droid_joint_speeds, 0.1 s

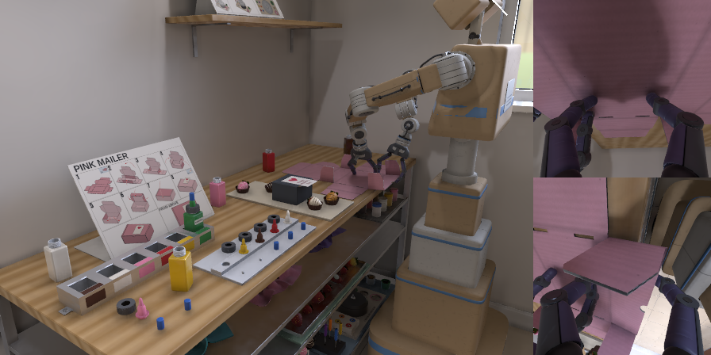R joints 77 3 -123 105 -48 -39 0, 298 -41 16, 27 22 -94, -96 -5 -28, 72, tips 0 -43 146, 0 46 147. L joints 70 5 -104 67 -45 -2 -29, 395 -5 18, 2 -42 -91, 100 5 0, 70, tips 0 43 146, 0 -44 146. Torso joints 574. Base. Camera -286 1677 578, 56 -77 -31, -81 -58 -1

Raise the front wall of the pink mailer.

[0.21, 0.08, 0.17, 0.10, -0.16, 0.26, 0.06, 0.53, 0.000, 0.000, 0.000, 0.000, 0.000, 0.000, 0.00, 0.00, 0.00, 0.00, 0.00, 0.00, 0.00, 0.45, 0.000, 0.000, 0.000, 0.000, 0.000, 0.000, -0.001, 0.000, 0.000, 0.00]
